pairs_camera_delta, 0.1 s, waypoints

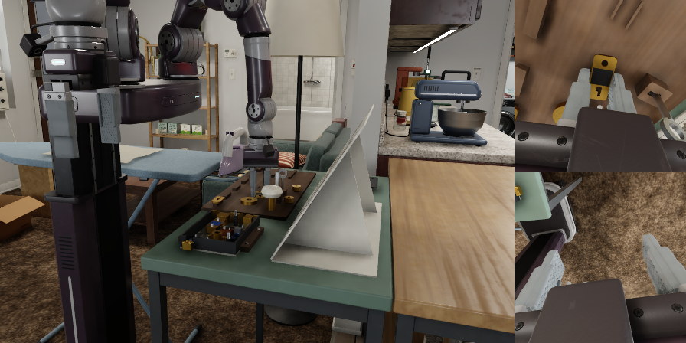R -235 -42 572, 0 97 26, -20 25 -95, 94. L 7 55 1120, -2 97 25, 100 1 4, 25. Base. Camera 352, 1 -97 -25

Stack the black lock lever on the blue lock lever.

R: position x=+0 y=+0 z=+0 rotation rx=-0.5 ry=+0.0 rz=+0.4 | L: position x=+0 y=-2 z=-1 rotation rx=+0.4 ry=+0.0 rz=+0.1 grip=-24 | base forward=+1 left=+0 turn_left=+0.0
